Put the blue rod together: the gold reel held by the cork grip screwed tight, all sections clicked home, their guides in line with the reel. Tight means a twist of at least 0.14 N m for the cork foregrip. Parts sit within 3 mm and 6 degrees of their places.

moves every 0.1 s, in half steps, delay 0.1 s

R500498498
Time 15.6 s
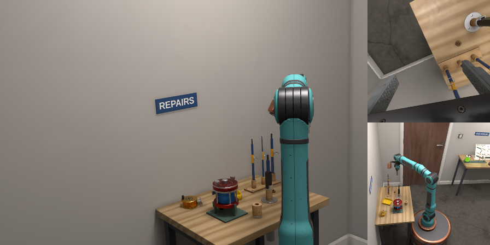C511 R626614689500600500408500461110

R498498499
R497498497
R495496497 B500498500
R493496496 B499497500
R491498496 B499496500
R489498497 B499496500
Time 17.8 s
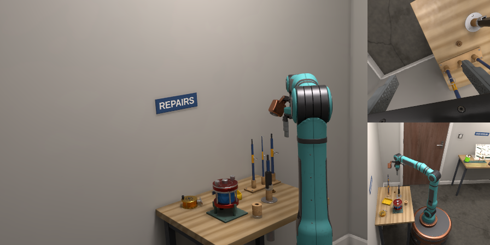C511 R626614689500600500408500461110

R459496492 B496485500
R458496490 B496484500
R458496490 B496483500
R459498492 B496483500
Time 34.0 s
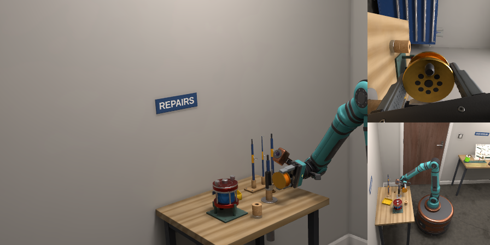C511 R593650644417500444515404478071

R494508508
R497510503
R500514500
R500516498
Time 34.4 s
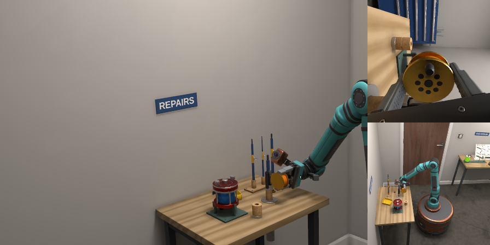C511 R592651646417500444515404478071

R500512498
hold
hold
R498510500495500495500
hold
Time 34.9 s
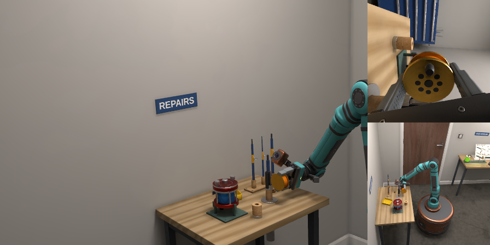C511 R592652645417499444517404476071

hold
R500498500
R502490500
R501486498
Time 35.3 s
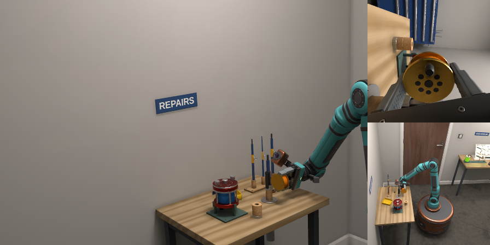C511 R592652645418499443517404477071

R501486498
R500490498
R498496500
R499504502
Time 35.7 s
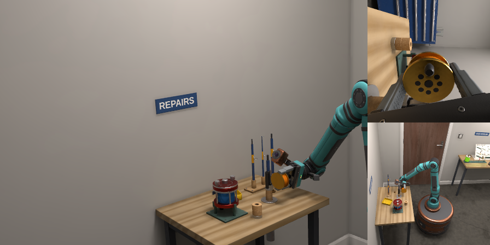C511 R592651645417500444515404478071

R500508500
R500512500
R500514500
hold
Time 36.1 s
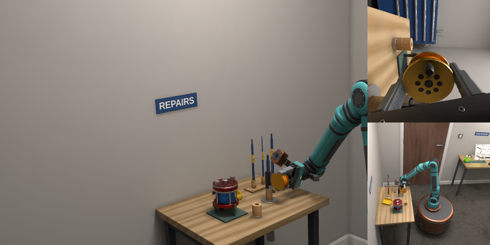C511 R592652646417499444515404478071

R498510500
hold
hold
R497498497
R495490495
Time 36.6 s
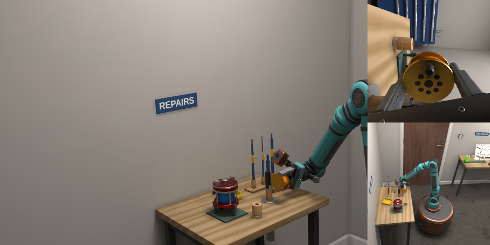C511 R593652645417499444517404477071

R497486495
R497486495
R500490498
R498498500
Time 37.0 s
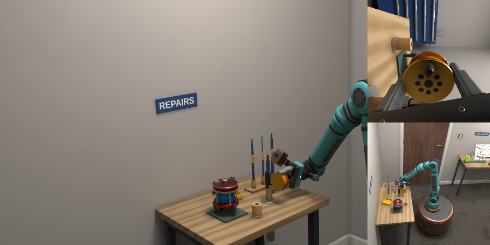C511 R592651645417500444515403478071

R498504500
R498508500
R498512500
R500514500
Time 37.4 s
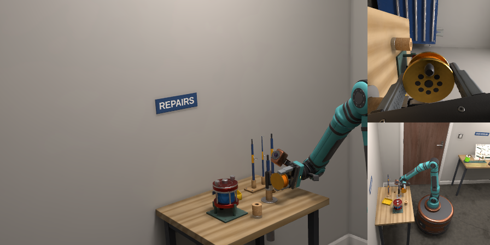C511 R592652645417500444515403479071

hold
R500506500
hold
hold
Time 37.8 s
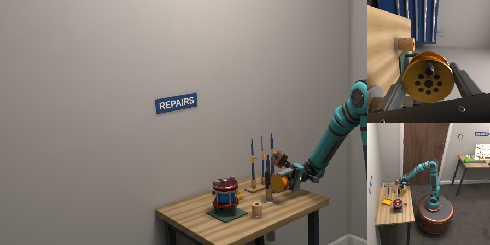C511 R592653645417500444515403479071

hold
R498502500
R498506500
R498510500
R500512500
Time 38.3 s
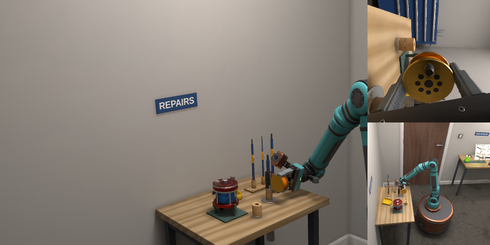C511 R592654645417500444515403479071

hold
R500504500
hold
R498500500500500500513
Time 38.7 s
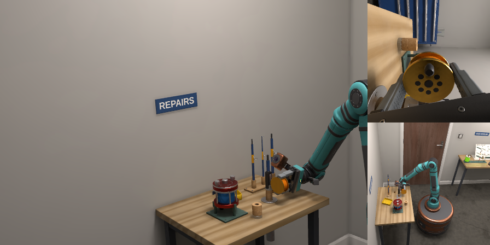C511 R592656645417500444515403479071

hold
hold
hold
hold
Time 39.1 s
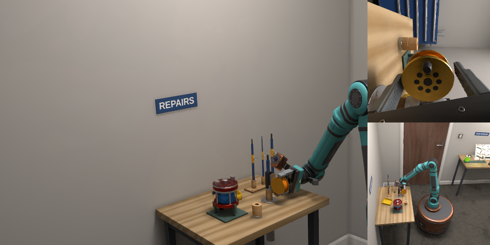C511 R592656646417500444515403479084

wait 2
R517498508
R536498520502500500500
R558494535506498499500
R570484542513494495500
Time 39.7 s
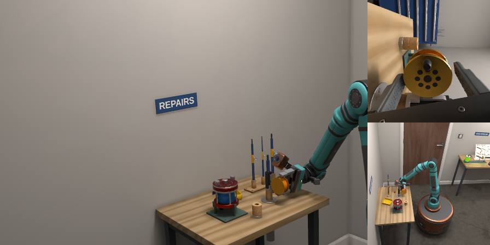C511 R596656648417500444515404478084

R565450535530486486500
R549414521548478478492
R524388490559472471500
R501382463564468467492
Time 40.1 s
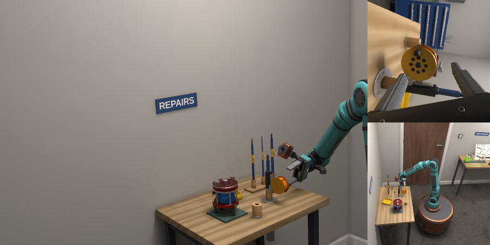C511 R605646653424520438509409459076

R475400432563466465500
R453426413564466467492
R434466401564466469500
R421502400565464473500
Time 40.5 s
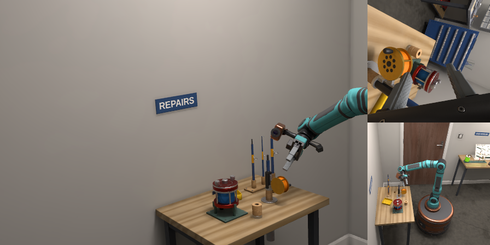C511 R599633641443555439504428431060

R413534410564462478500
R409554424566462483500
R406568439566462485500
R405578450567462489500
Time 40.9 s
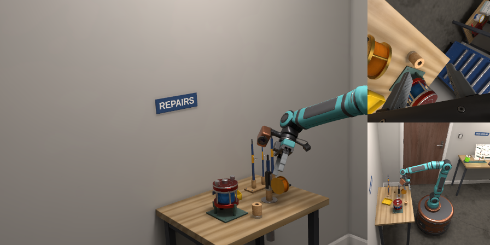C511 R587638629460578451513452413060

R405582460567462489500
R406584470565464488500
R418576479557468488500
R435562488547476490500
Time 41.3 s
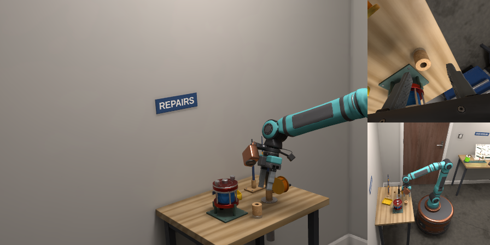C511 R570653622476595480532488406060

R457544494532484494500
hold
R491510498
hold
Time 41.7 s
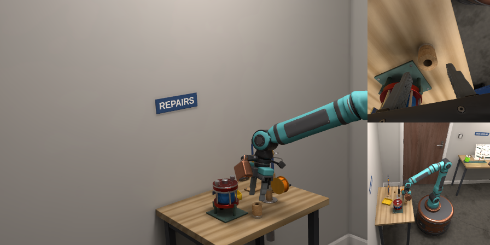C511 R565658621479597491538500408060

hold
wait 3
R504498499
hold
hold
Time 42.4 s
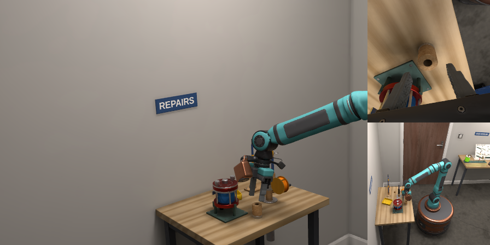C511 R565658621479597491538500408060

hold
hold
R500514498
R500530498
R497546497
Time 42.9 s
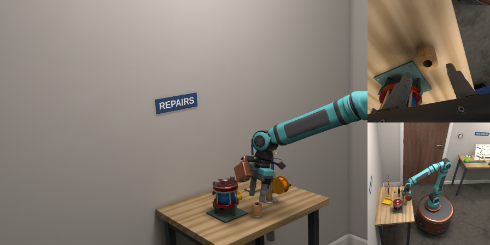C511 R565660621479597491538500408060

R495552497
R495552497
R497546497
R498530499
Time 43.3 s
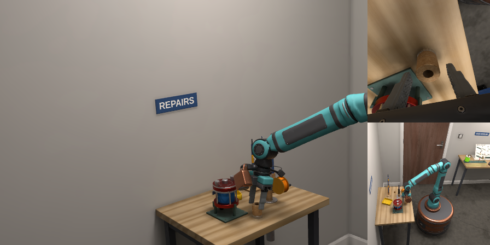C511 R564668621479597491538500408060

hold
hold
hold
R502498500500500500460
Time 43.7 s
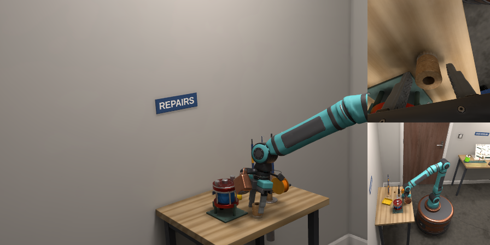C511 R564671621479597491538500408060

R502498500500500500460
R502498500500500500460
R502498500502500500462
hold
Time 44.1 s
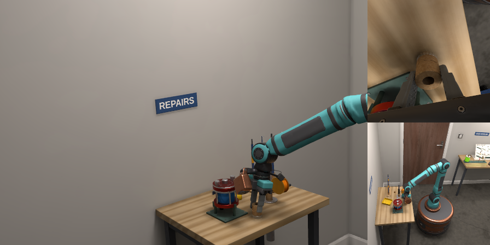C511 R564671621479597491538500408038

hold
R501498498500500500500
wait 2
R502476501500492500500
R506450507500482500500
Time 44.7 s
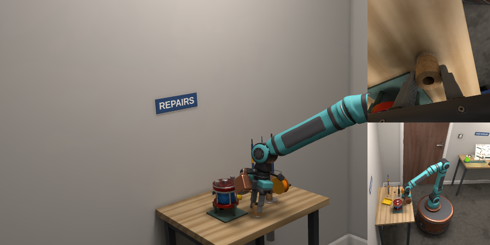C511 R564670621480598492539500408038

R516412523500456500500
R529384542500432500500
R538366561500412500500
R543360572500402500500
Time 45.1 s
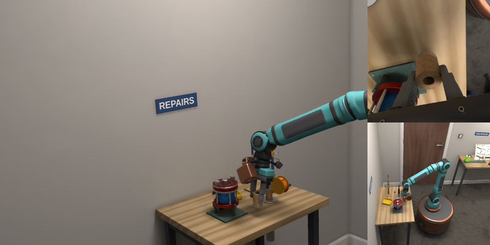C511 R567655626482597486565501424038

R544358578500398498500
R546356577501396498500
R549356578501396498500
R551360580500398498500
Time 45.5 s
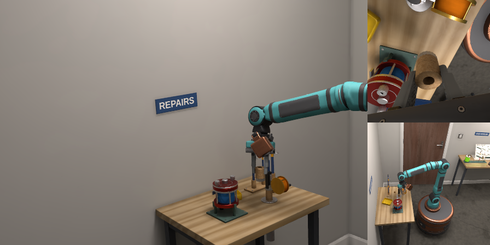C511 R573635637491598480593501464038

R561378588500400498500
R567404592500406498500
R562446583500422498500
R550482568501442498500
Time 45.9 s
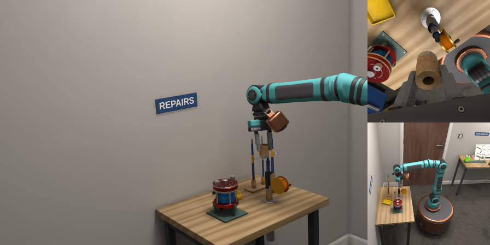C511 R583616653504597478597501523038

R531502542501466498500
hold
hold
hold
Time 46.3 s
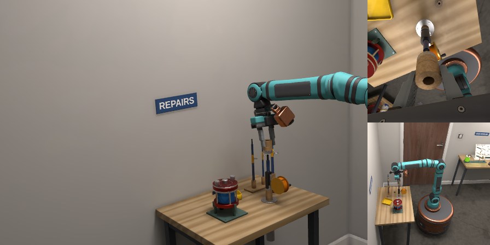C511 R586616658508598479593500537038

hold
R500512500
R500524500
R500544500
R500556498
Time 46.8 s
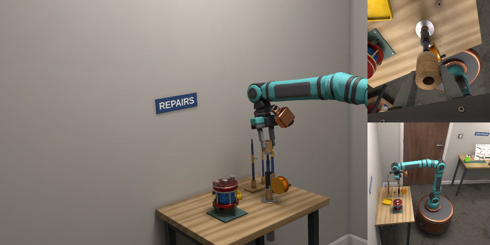C511 R586618659508598480593500537038

R501560498
R501558498
R502548500
R502536500
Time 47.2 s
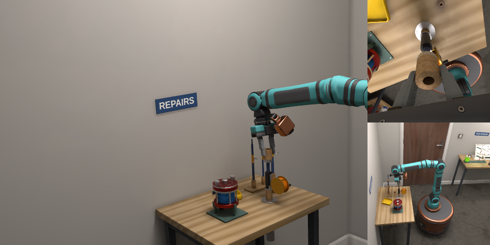C511 R586628659508598479593500537038

R502526500
R501518498
R501510498
hold
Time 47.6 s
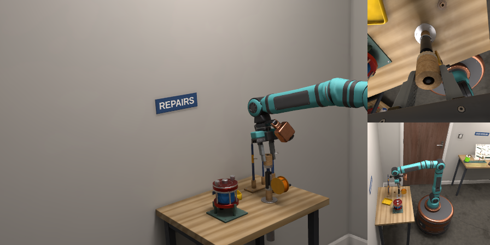C511 R586633659508598479593500537038

hold
hold
R501510498
R503520497
R503530495
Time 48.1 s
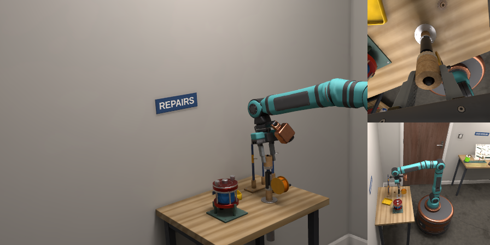C511 R586634659508598480593500537038

R503530495
R503526495
R503520497
R503514497
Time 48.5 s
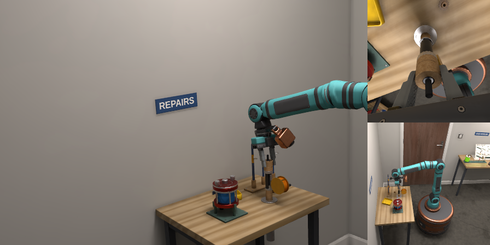C511 R586639658508598480593500537038

R501510498
R502508500
R500506500500506500500
R498504500500548500500
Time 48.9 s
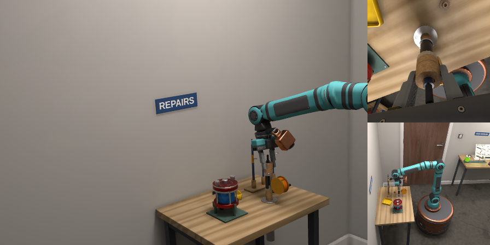C511 R586641658508598480593500537038

R496504499500596502500
R494504500500636500500
R494504501500652500500
R495504503500656500500
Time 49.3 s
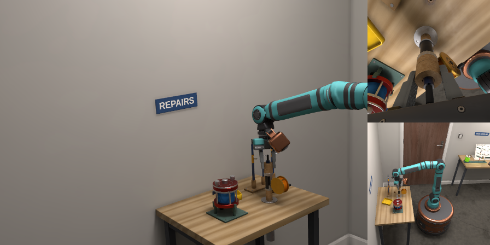C511 R585641658495598479597500478037

R495504505500656500500
R495504505500652500500
R498504507500648500500
R500504506502644500500
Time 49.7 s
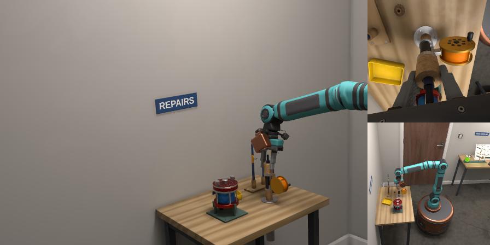C511 R584641659482598487557500418037

R501504506500640500500
R501504506500636500500
R503504505500630500500
R505504505500626500500
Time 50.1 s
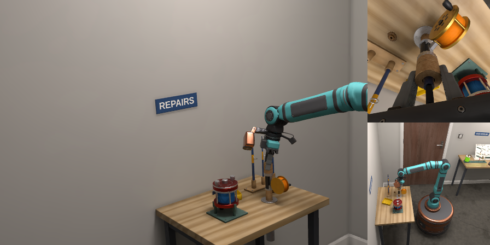C511 R584641661479598506475500403037

R505504505500624500500
R507504504500624500500
R507504502500624500500
R509502502500624500500
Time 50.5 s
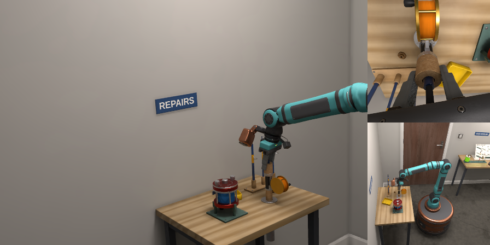C511 R585641661487598518420500441037

R509502502500624500500
R508502500500624500500
R508502500500628500500
R510502498500632500500
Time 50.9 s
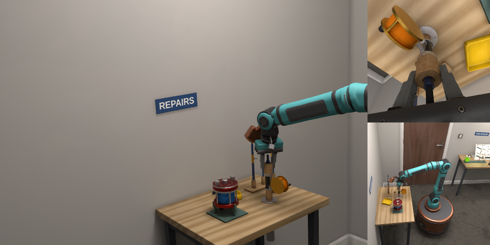C511 R586641662499598522400500496037

R509502496500636500500
R509502494500642500500
R507502494500646500500
R506502492500650500500
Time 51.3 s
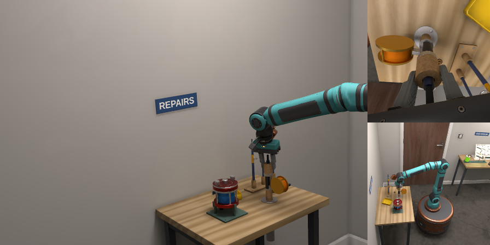C511 R587641661516598515431500573037

R504502491500652500500
R504502491500656500500
R502502491500658500500
R500502492500658500500
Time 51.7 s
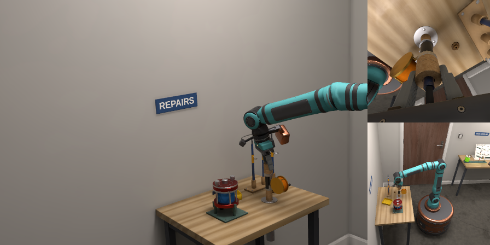C511 R587642660522598498509500600037

R499502494500622500500
R499502496500574500500
hold
hold
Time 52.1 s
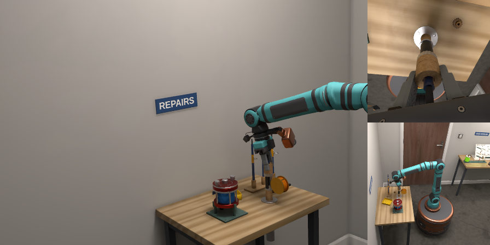C511 R587642659518598487557500582037

hold
hold
R502502500500500500511
hold
hold
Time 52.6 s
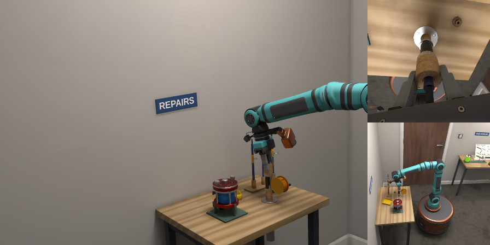C511 R587642659518598487559500581048

hold
R502496500500484500500
R502498501500442500500
R503498503500398500500
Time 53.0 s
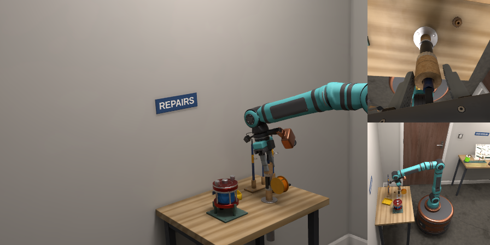C511 R587642659518597487556500583048

R503498505500368500500
R501496506500356500500
R500496506500354500500
R500496506500352500500
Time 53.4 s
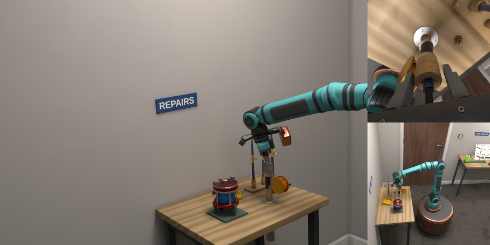C511 R587642660522598500500501600048

R498496507502352501500
R497496505502354501500
R495498503502358501500
R495496503502364500500
